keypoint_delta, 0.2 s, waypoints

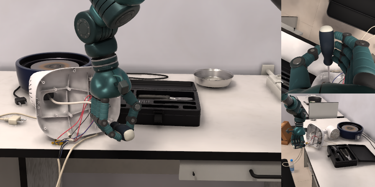R -41 419 957, 22 97 -6, -89 17 -42, 24, tips 0 -24 145, 35 18 146, 12 19 146, -12 18 146, -35 16 146. Camera 510, 1 33 94, 100 -2 0

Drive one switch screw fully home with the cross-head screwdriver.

R511498506465508483490497496t500528489i500488496m500486495r500490496l500491497
